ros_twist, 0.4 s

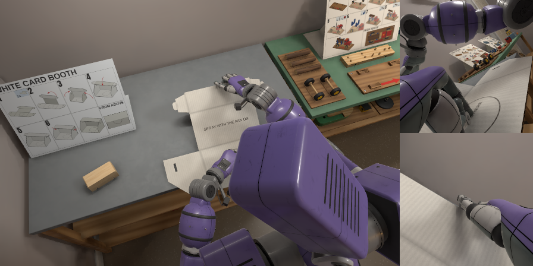R 664 -108 101, 28 13 -95, 96 -5 28, 0, tips 64 96 80, 23 82 105, 4 84 111, -13 78 106. L 426 -35 13, 28 -51 -81, -39 71 -58, 0, tips 21 -44 80, 17 -50 125, 6 -43 75, -10 -40 66. Base. Camera 97 249 960, 46 -18 -87, -40 -92 -1

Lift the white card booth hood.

right_twist: {linear: {x: 0.009, y: -0.006, z: 0.028}, angular: {x: 0.00, y: 0.00, z: 0.01}}
right_gripper: {position: 0.000}
right_thumb: {thumb_x: 0.000, thumb_y: 0.000, thumb_z: 0.000}
right_index: {index_x: 0.000, index_y: 0.000, index_z: 0.000}
right_middle: {middle_x: 0.000, middle_y: 0.000, middle_z: 0.000}
right_ring: {ring_x: 0.000, ring_y: 0.000, ring_z: 0.000}
left_twist: {linear: {x: 0.045, y: -0.006, z: -0.002}, angular: {x: 0.00, y: 0.00, z: 0.00}}
left_gripper: {position: 0.000}
left_thumb: {thumb_x: 0.000, thumb_y: 0.000, thumb_z: 0.000}
left_index: {index_x: -0.001, index_y: 0.002, index_z: 0.000}
left_middle: {middle_x: 0.000, middle_y: 0.000, middle_z: 0.000}
left_ring: {ring_x: 0.000, ring_y: 0.000, ring_z: 0.000}
cmd_vel: {linear: {x: 0.000, y: 0.000}, angular: {z: 0.000}}
